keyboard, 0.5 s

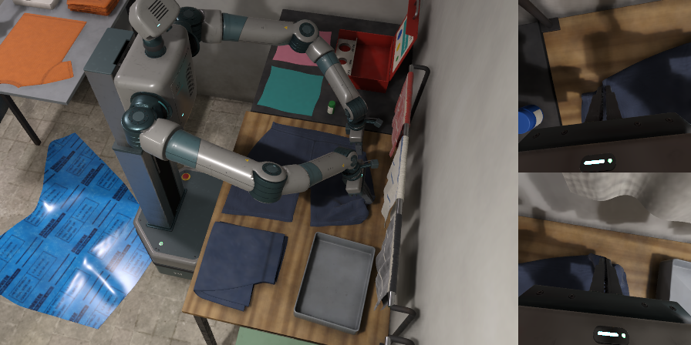R 375 1559 887, 46 88 -10, -22 0 -98, 3. L 379 1618 1149, 20 98 -5, -22 0 -97, 7. Base. Camera 2436, -2 84 54, 100 2 0

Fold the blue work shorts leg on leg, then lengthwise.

R> a1 r19 s3 l1 x3 L> a6 r41 w1 l2 x1
